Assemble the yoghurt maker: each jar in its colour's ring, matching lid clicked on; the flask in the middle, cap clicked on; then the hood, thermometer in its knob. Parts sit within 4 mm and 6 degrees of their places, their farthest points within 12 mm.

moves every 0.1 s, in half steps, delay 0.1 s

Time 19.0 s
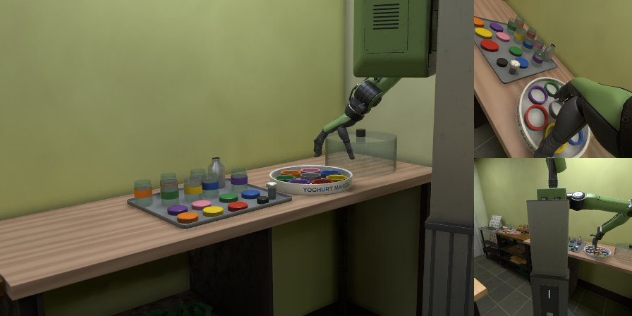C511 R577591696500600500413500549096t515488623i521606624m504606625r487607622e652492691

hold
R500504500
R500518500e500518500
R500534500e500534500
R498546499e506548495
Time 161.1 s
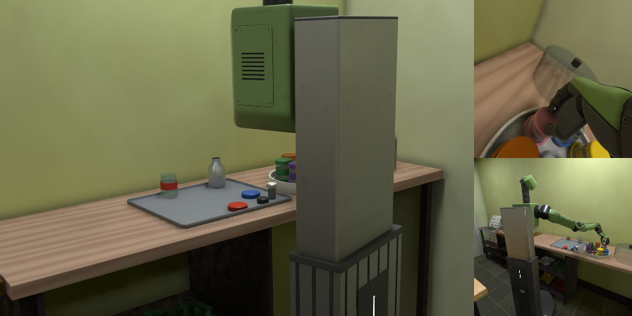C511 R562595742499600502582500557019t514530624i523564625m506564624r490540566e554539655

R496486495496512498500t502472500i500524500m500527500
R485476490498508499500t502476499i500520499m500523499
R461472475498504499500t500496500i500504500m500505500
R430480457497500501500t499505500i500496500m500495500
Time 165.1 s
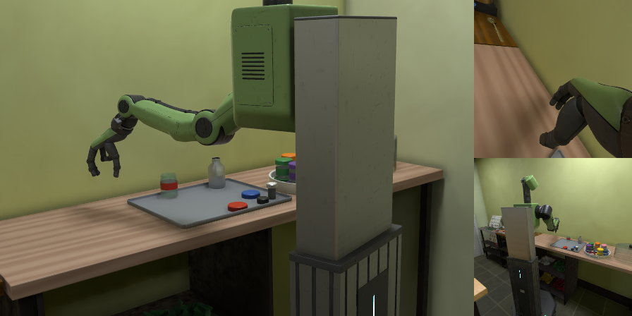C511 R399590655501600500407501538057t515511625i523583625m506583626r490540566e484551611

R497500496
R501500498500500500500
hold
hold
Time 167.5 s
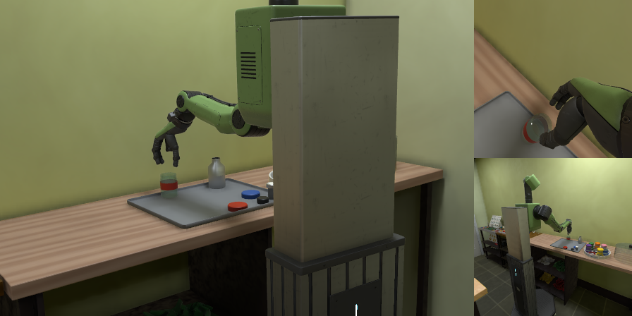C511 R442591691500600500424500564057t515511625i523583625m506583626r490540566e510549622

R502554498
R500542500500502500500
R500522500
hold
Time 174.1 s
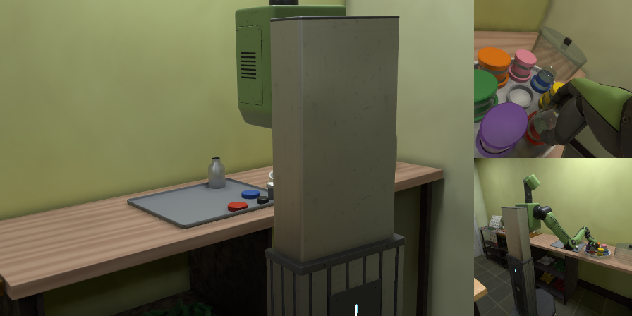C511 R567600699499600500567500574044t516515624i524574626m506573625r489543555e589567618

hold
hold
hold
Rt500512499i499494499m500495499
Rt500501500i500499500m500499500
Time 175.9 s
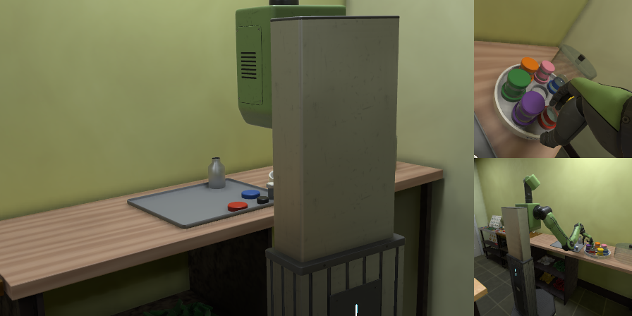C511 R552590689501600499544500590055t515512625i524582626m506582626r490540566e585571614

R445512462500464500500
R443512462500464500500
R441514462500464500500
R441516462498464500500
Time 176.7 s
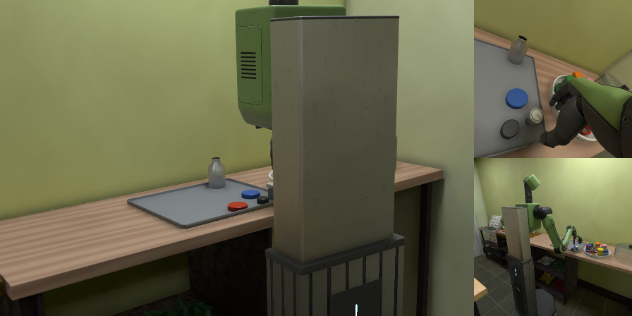C511 R528596672501600499491501600055t515512625i524582626m506582626r490540566e574581599

R435516455500464500500
R433516454500464502500
R433518454500464502500
R433520454500464500500
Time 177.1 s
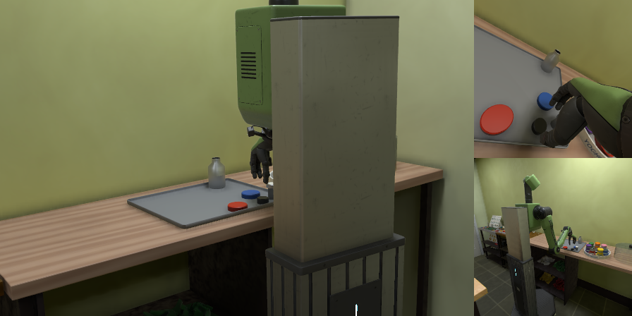C511 R514599663501600500465500594055t515512625i524582626m506582626r490540566e563585589

R433522454500466500500
R442522460500472502500
R457518468500480502500
R477510482500488500500
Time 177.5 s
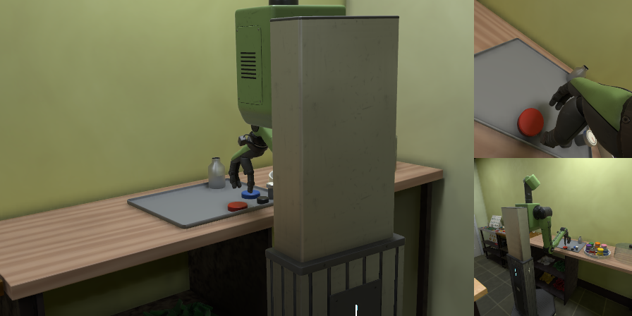C511 R501604654500600500443500582055t515512625i524582626m506582626r490540566e552586579

R491504494
hold
hold
R500524498t500496500i500504500m500504500
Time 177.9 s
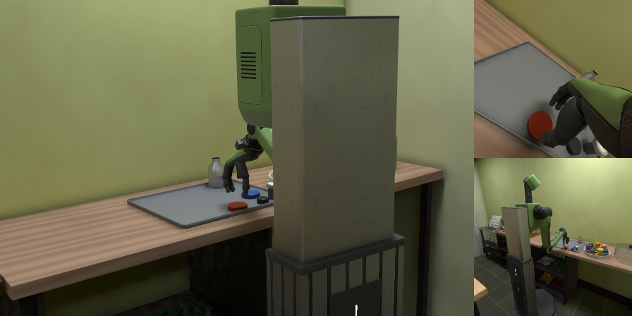C511 R498605651500600500439500579055t515512625i524582626m506582626r490540566e549586577

R500550498500502500500t500493500i500506500m500507500
R500554498
R500540500
R500522500
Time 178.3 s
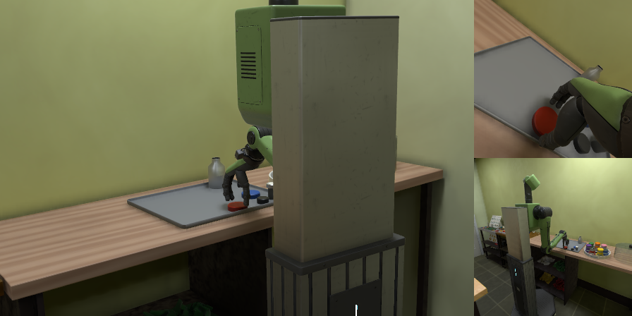C511 R498613651500600500439500579066t515507625i524587626m506588626r490540566e551586574

hold
R500508500t500502500
hold
R500502500t500503500
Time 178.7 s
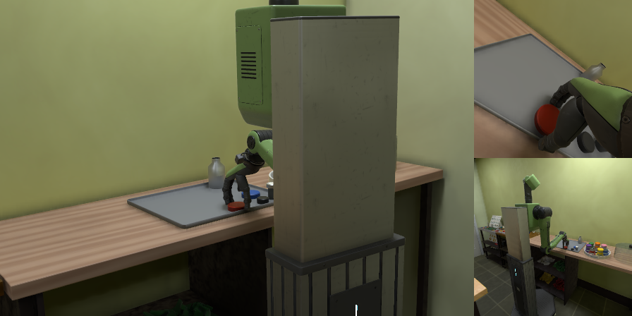C511 R498615651500600500439500580070t515503624i524587626m506588626r490540566e551586574

R500484500t500504500
R498464500
R498450502
R500452500t500499500
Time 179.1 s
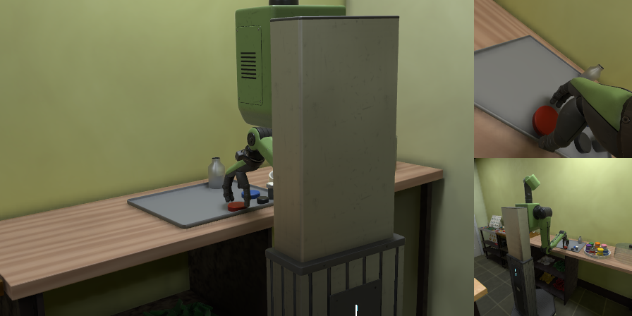C511 R498611651500600500439500579067t515506624i524587626m506588626r490540566e550586575

R500470500500500500500
hold
hold
hold
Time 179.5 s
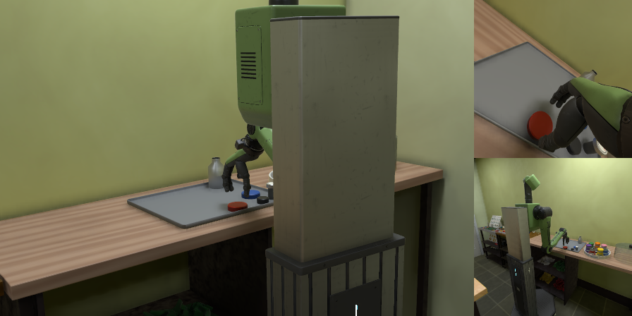C511 R498605651500600500439500579067t515506624i524587626m506589626r490540566e549586577

R511514486495498495500i500501499
R519528473491498492500
R518532477493500495500i500501500
R510528488496500497500
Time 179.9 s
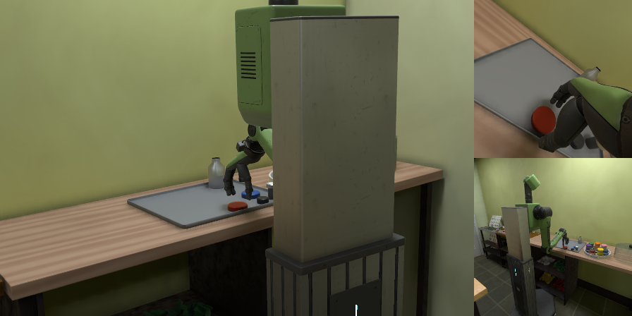C511 R500608648503600496439505579068t515505624i524588625m506589626r490540566e550586575

R498522502
R490514512498500500500
R487502516
R487498516
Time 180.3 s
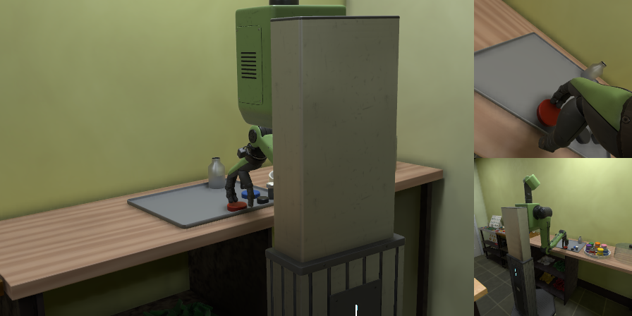C511 R500612648504600495439506579067t515505624i524588626m506587625r490540566e551586574

R485496520502500502500m500503500
R484496522507500505500
R485502520507500505500m500501500
R487510516507500505500m500499500
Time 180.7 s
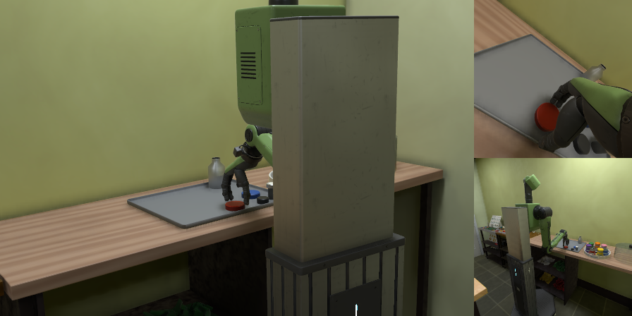C511 R497612652502600497439504579069t515505624i524588626m506589625r490540566e549586577

R492520511m500499500
R497524504
R500516500
hold
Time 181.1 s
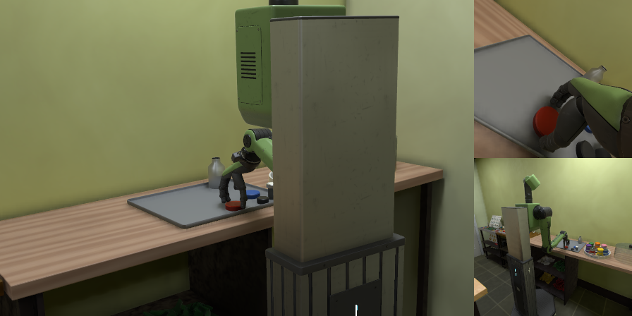C511 R495615655500600500439500579068t515505624i524588626m506589625r490540566e549586577

hold
hold
Rt500506500i500496500m500495500
hold
Rt500506500i500496500m500495500
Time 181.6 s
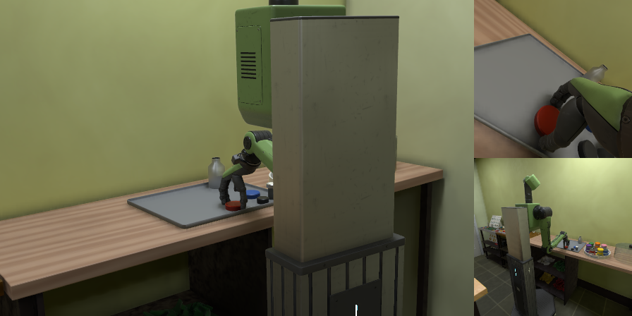C511 R495616654500600500439500579067t515506624i524588626m506588625r490540566e549586577

Rt500505500i500496500m500495500
Rt500504500i500496500m500495500
Rt500499500i500496500m500499500
Rt500503500i500499500m500498500
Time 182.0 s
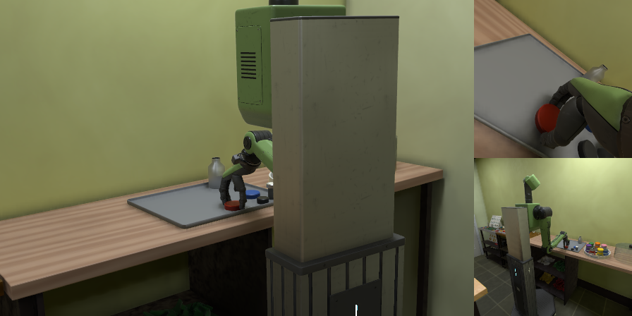C511 R495616654500600500439500579056t515511624i524582626m506582626r490540566e549586577

Rt500512499i500496500m500495499r500500498
Rt501521497i499492499m500491498r500500497
Rt501523497i499490499m500489498
R502490500500502500500t502523496i499488498m500488497r500500497
R506470503r500500497
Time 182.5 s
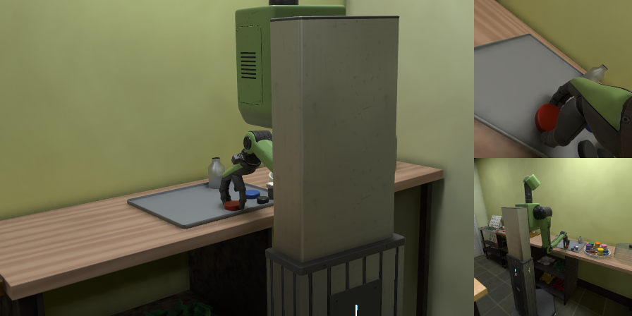C511 R495616654500600500439500579053t515513624i524582626m506582625r490541563e549586577

R518454513500508500500
R540446527500520500500i499489499r500500497
R561450537498528500500
R572460544498534500500t501523496r500501497
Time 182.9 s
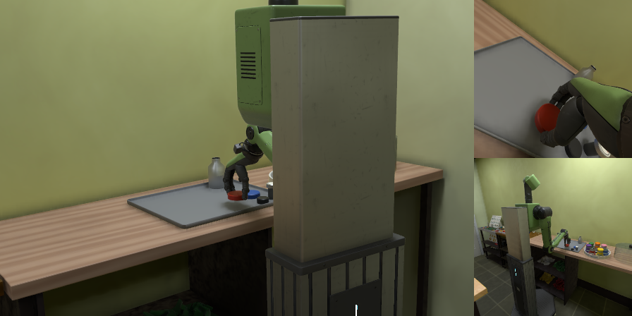C511 R500608657500600500445500583053t515513624i524581625m506581625r490541560e552586581

R573470547500538500500
R573476547500538500500
R572478544500538498500r500501498
R570478544500536498500
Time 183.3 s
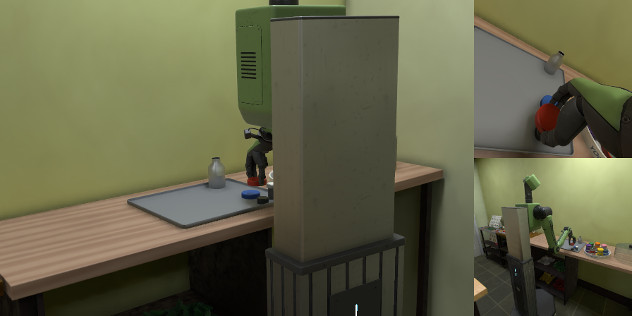C511 R515601667500600499469501595053t515513624i524581625m506581625r490542557e564584592

R568478542500536498500
R566480541500538500500
R564480539500538500500
R562480539500538500500
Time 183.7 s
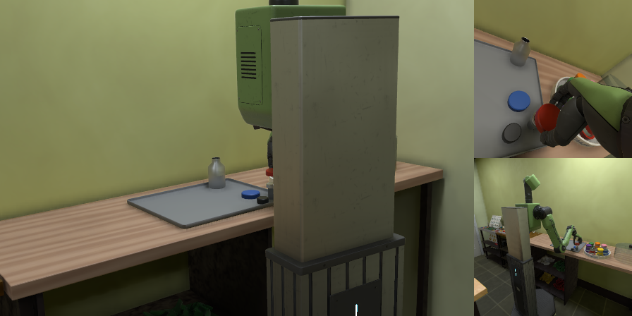C511 R529596676500600499497501600053t515513624i524581625m506581625r490542556e574580602

R561480537500538498500
R561482537500538498500
R559484536500538498500
R559484536500538500500
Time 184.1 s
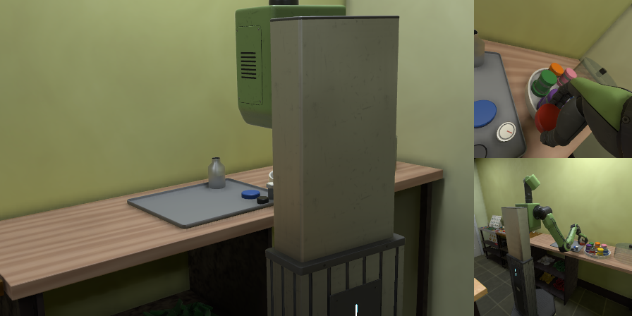C511 R542592684500600499525501597053t515513624i524581625m506581625r490542556e581575610

R559486536502538500500
R559488534502536500500
R559492534500536498500
R559496534500536500500
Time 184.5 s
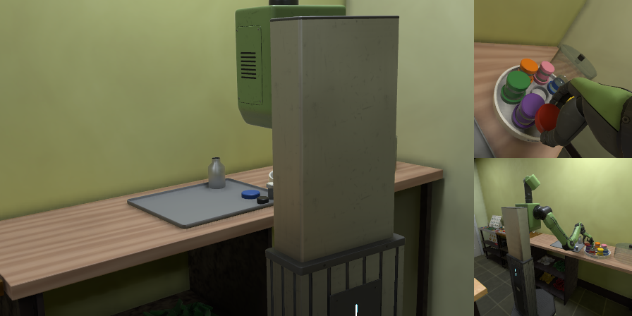C511 R554590692500600500552501586053t515513624i524581625m506581625r490542556e585569617

R552506531502530500500
R541520523502520500500
R526520513500510498500
R512510504
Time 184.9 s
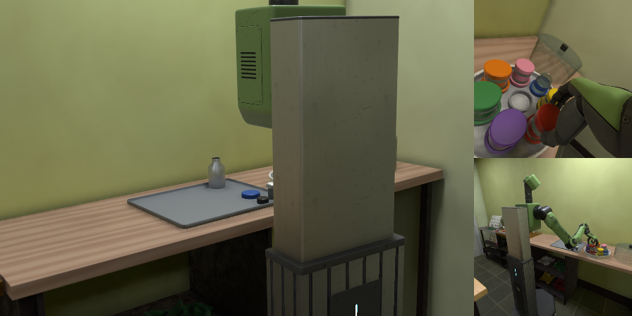C511 R565591699499600500569500572053t515513624i524581625m506581625r490542556e588566621

hold
hold
R499508496500498500500
R497514493500496500500
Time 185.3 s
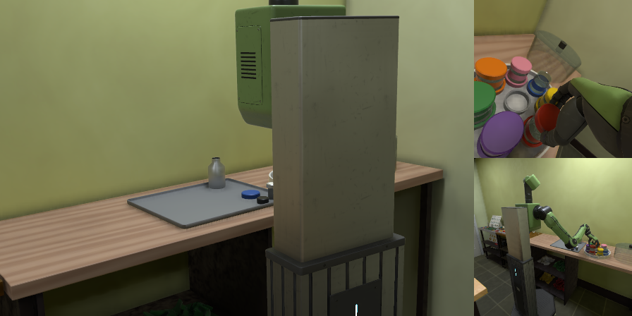C511 R567593699500600500570500572053t515513624i524581625m506581625r490542556e588566620

R497518495500494500500
R498516498
R498512500500498500500
R498504500
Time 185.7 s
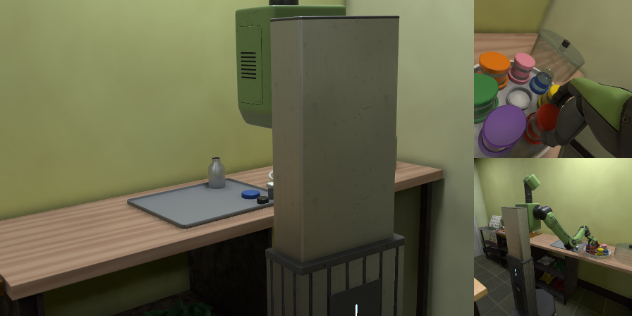C511 R566596698500600500568500574053t515513624i524581625m506581625r490542556e589566619

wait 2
R500500500t500511499i499494500m500494499
R500502500500498500500t499500500i500499500m500499500
Rt500498500i500501500m500501500
R500498500500500500500t500498500i500503500m500503500
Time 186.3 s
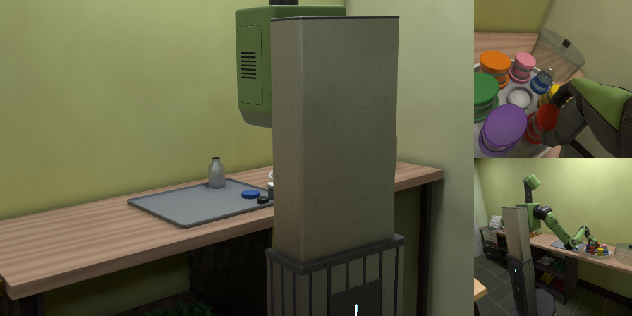C511 R566597698500600500567500574055t515512624i524582625m506582625r490542556e589567619

R500482500500504500500t500497500i500504500m500504500
R500468500500508500500t500494500i500506500m500507500r500499503
R500476500i500504500m500504500r500499505
Ri500502500r500499506
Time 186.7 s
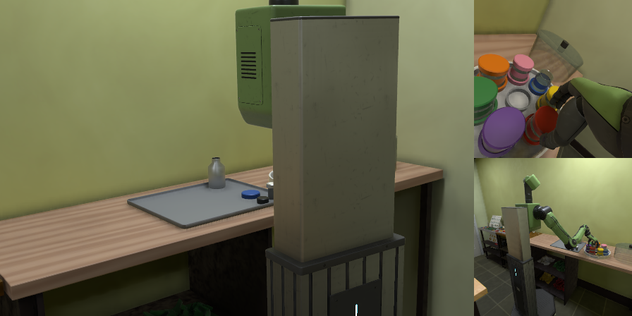C511 R566593698500600500569500572063t515509624i524586625m506586625r490542556e588566620

R500498500t500499500r500499506
Rr500499505
Rt500505500i500496500m500496500r500499504
Rt500512500i500488500m500488500
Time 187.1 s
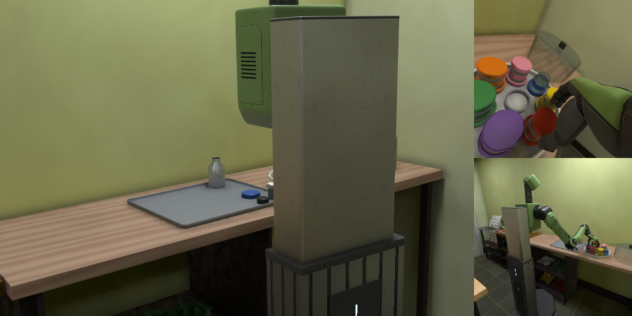C511 R566592698500600500570500572068t515505624i524588625m506588625r490540564e588565621

Rt500512500i500488500m500488500
Rt500511500i500488500m500488500
Rt500510500i500488500m500488500
Rt500509500i500489500m500489500
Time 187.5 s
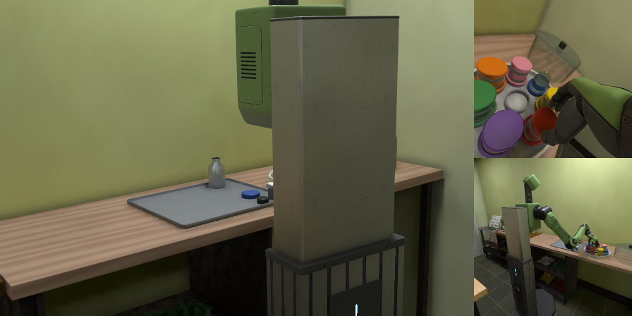C511 R566592698500600500570500572043t515517624i524576625m506576625r490540566e588565621

Rt500509500i500494500m500495500
Rt500503500i500496500m500496500
Rt500504500
Rt500504499i499496499m500497499
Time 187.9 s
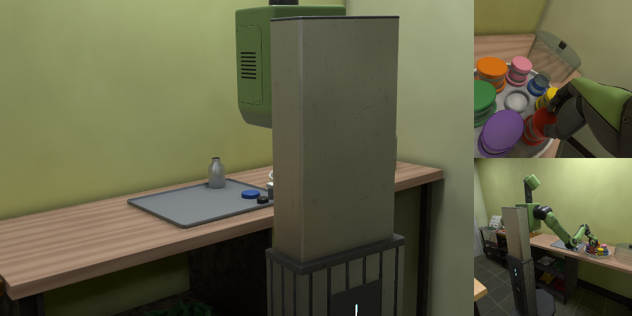C511 R566592698500600500570500572024t515527625i524566626m506566625r490540566e588565621

R500502500t500502500i500499500m500499500
R500508500i500501500
R500516500500498500500
R500522500500496500500i500501500
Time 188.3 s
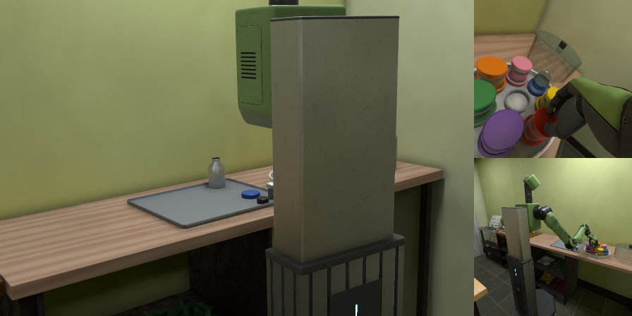C511 R566593698500600500569500572020t515529624i524564625m506564625r490540566e588566620

R500524498500494500500
R500532498500494500500m500501500
R502538498498496500500
R502540500i500499500
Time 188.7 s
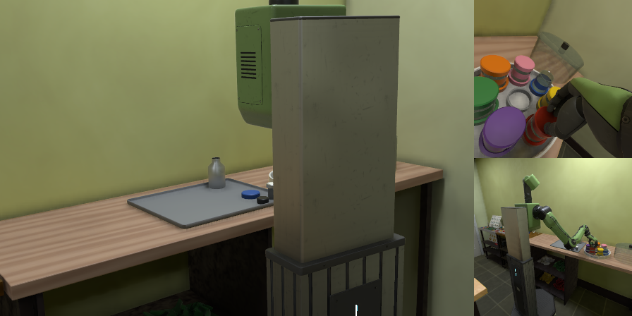C511 R566594698500600502566499575020t515530624i524565625m506564625r490540566e589566619

R504540501
Rt500499500i500499500
Rt500504500i500497500m500499500r500500499
R506536499t501506499m500498500r500501498
R506514499494506499500t500499500i501503500m500504500
